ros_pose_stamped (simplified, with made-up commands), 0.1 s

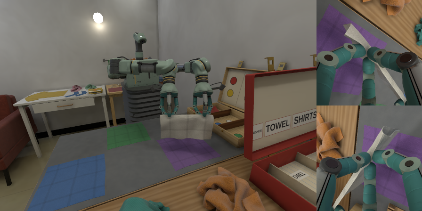R 681 -46 208, 48 -22 -85, -77 36 -53, 5, tips 0 -7 146, 10 7 147, -11 8 147. L 749 100 209, 48 -22 -85, 77 -36 53, 5, tips 0 6 145, 11 -7 147, -11 -8 147. Base. Camera 1252 -319 484, -88 33 -34, 37 93 -3
right_pose: {position: {x: 0.6811, y: -0.0465, z: 0.2079}, orientation: {x: -0.516, y: 0.811, z: -0.231, w: 0.149}}
right_gripper: {position: 0.0053}
right_thumb: {thumb_x: 0.0000, thumb_y: -0.0066, thumb_z: 0.1456}
right_index: {index_x: 0.0101, index_y: 0.0071, index_z: 0.1468}
right_middle: {middle_x: -0.0106, middle_y: 0.0075, middle_z: 0.1472}
left_pose: {position: {x: 0.7488, y: 0.1003, z: 0.2087}, orientation: {x: 0.812, y: 0.516, z: 0.149, w: 0.231}}
left_gripper: {position: 0.0053}
left_thumb: {thumb_x: 0.0000, thumb_y: 0.0056, thumb_z: 0.1451}
left_index: {index_x: 0.0109, index_y: -0.0073, index_z: 0.1470}
left_middle: {middle_x: -0.0109, middle_y: -0.0075, middle_z: 0.1472}
base: {forward: 0.0000, left: 0.0000, turn_left: 0.000}

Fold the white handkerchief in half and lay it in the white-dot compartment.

right_pose: {position: {x: 0.6816, y: -0.0457, z: 0.2070}, orientation: {x: -0.517, y: 0.811, z: -0.231, w: 0.148}}
right_gripper: {position: 0.0016}
right_thumb: {thumb_x: 0.0000, thumb_y: -0.0026, thumb_z: 0.1431}
right_index: {index_x: 0.0103, index_y: 0.0054, index_z: 0.1472}
right_middle: {middle_x: -0.0100, middle_y: 0.0057, middle_z: 0.1472}
left_pose: {position: {x: 0.7499, y: 0.1016, z: 0.2078}, orientation: {x: 0.811, y: 0.516, z: 0.149, w: 0.230}}
left_gripper: {position: 0.0016}
left_thumb: {thumb_x: 0.0000, thumb_y: 0.0028, thumb_z: 0.1436}
left_index: {index_x: 0.0102, index_y: -0.0061, index_z: 0.1465}
left_middle: {middle_x: -0.0099, middle_y: -0.0057, middle_z: 0.1465}
base: {forward: 0.0030, left: 0.0115, turn_left: 0.062}
